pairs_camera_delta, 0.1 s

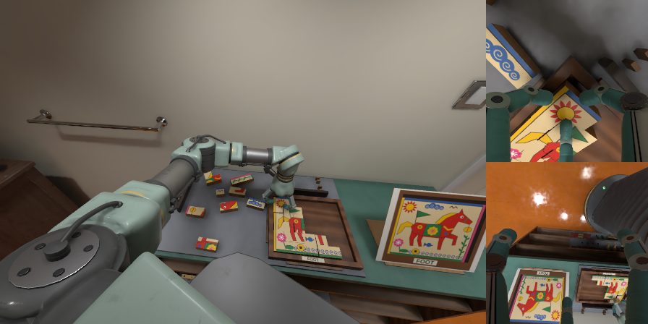R 453 288 159, 0 74 67, -85 -35 39, 142, tips 0 -82 147, 71 41 147, -71 41 147. L 148 163 728, 1 73 68, 39 -63 67, 40, tips 0 26 133, 24 -15 134, -25 -16 133. Base. Camera 1419, 0 -74 -68

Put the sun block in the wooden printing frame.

R: position x=+0 y=+0 z=+0 | L: position x=-1 y=+1 z=+0 rotation rx=+0.0 ry=-0.1 rz=+0.0 grip=-15 thumb thumb_x=+0 thumb_y=-5 thumb_z=-3 index index_x=-6 index_y=+3 index_z=-3 middle middle_x=+7 middle_y=+4 middle_z=-4 | base forward=+0 left=+0 turn_left=+0.0
